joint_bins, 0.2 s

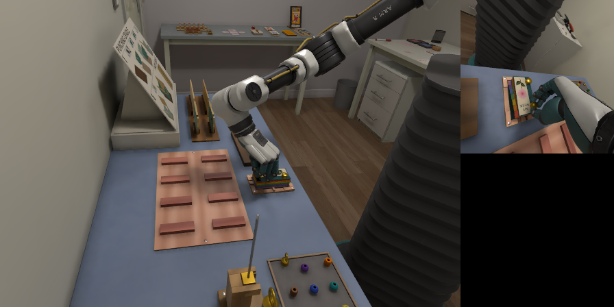R joints 5 44 76 80 -96 -106, 313 -433 813, 0 1 -100, -12 99 1, 7, tips 15 36 124, 24 59 126, 5 56 124, -10 40 64, -21 39 57. Torso joints 435. Base. Camera 892 -176 1310, -70 -44 -57, -56 82 5

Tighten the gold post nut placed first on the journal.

110 139 142 144 160 160 0 128 128 128 128 128 128 128 129 128 128 128 126 128 129 127 128 128 128 128
